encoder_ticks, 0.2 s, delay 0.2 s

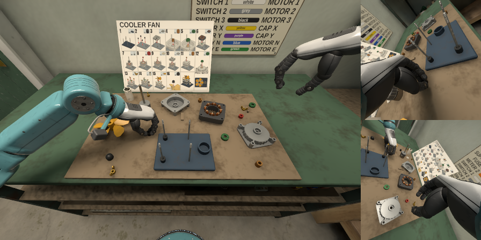R joints 149 71 -114 109 114 -66 -7, 494 -288 202, 0 0 -100, 71 70 0, 30, tips 15 24 124, 23 69 125, 6 69 125. L joints 65 44 -47 122 70 -76 4, 477 114 28, 1 -2 -100, -50 86 -2, 6, tips 16 -37 124, 24 -57 125, 6 -58 125. Torso joints 188. Base. Head 0 48. Camera 200 0 399, 67 0 -74, 0 -100 0
3746,2852,745,3292,3349,1295,1966,30,15,24,124,23,69,125,6,69,125,2783,2546,1509,3436,2839,1180,2090,6,16,-37,124,24,-57,125,6,-58,125,188,0,0,2048,2048,2595

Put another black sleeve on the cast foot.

3746,2852,745,3292,3349,1295,1966,30,15,24,124,23,69,125,6,70,125,2883,2526,1527,3435,2909,1112,2135,0,16,-47,120,23,-52,123,6,-52,123,189,0,0,2048,2048,2595
